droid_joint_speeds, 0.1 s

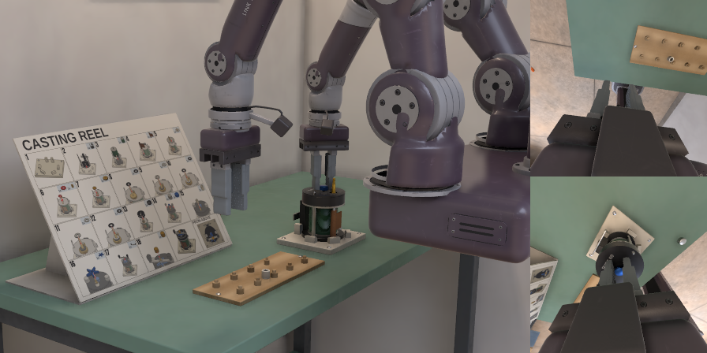R joints 10 33 24 90 1 34 34, 471 -258 975, -1 1 -100, -70 -72 0, 18. L joints 0 9 29 114 0 29 0, 369 190 1033, 0 0 -100, -1 -100 0, 32. Torso joints 793. Base. Camera -401 1183 1348, 57 -80 -21, -81 -58 1

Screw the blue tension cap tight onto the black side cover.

[0.03, -0.03, 0.02, 0.02, 0.05, -0.04, 0.96, 0.87, 0.00, 0.00, 0.00, 0.00, 0.00, 0.00, 0.00, 0.66, 0.000, 0.000, 0.000, 0.00]
